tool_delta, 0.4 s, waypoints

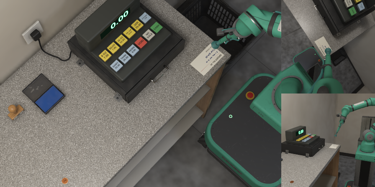R 245 1671 760, -29 94 15, -39 -26 89, 40. Camera 2739, -2 95 32, 100 3 0

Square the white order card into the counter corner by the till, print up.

R501501496499500500500
